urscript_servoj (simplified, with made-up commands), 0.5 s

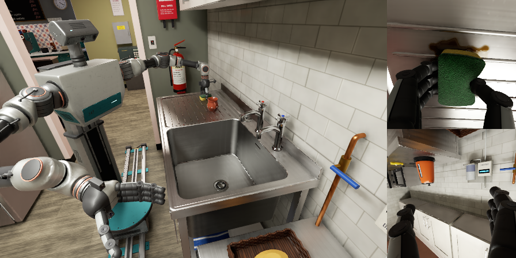R joints 62 71 -58 95 -152 28 145, 747 -483 504, 98 -3 -17, 3 100 0, 126, tips 0 -76 145, 23 74 147, 0 74 147, -23 74 147. L joints 96 87 -114 58 -80 75 -84, 413 763 298, 0 -1 -100, 59 -81 1, 41, tips 0 36 145, 23 -23 147, 0 -23 147, -23 -23 147. Torso joints 716. Base. Camera 988 -668 886, -38 77 -51, 91 41 -6
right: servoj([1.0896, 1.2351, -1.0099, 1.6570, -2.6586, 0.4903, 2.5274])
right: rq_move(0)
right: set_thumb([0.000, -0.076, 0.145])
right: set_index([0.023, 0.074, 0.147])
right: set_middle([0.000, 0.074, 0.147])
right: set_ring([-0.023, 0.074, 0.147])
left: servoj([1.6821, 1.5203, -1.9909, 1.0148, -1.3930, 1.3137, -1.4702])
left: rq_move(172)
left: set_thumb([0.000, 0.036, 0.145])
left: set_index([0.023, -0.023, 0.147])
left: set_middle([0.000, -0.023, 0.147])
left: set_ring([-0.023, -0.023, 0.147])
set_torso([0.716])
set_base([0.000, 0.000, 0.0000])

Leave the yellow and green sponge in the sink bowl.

right: servoj([1.0908, 1.2323, -1.0110, 1.6537, -2.6577, 0.4906, 2.5252])
right: set_thumb([0.000, -0.077, 0.144])
left: servoj([1.6370, 1.5034, -1.9908, 0.8536, -1.3275, 1.3119, -1.6233])
left: rq_move(210)
left: set_thumb([0.000, 0.022, 0.143])
left: set_index([0.023, -0.016, 0.146])
left: set_middle([0.000, -0.016, 0.146])
left: set_ring([-0.023, -0.017, 0.146])
set_base([0.000, 0.000, 0.0001])
